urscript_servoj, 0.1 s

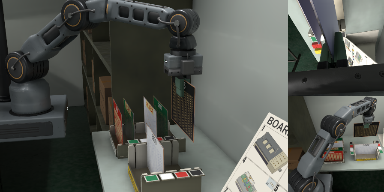R joints 39 49 50 0 81 49, 525 -372 280, 0 1 -100, 100 5 0, 1. Torso joints 540. Base. Camera 260 -1290 531, 16 95 -27, 99 -17 -1
servoj([0.6762, 0.8495, 0.8772, 0.0052, 1.4199, 0.8485])
rq_move(252)
set_torso([0.540])
set_base([0.000, 0.000, 0.0000])

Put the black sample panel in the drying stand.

servoj([0.6905, 0.9084, 0.8753, 0.0413, 1.3986, 0.8184])
rq_move(254)
set_base([0.000, 0.000, -0.0004])
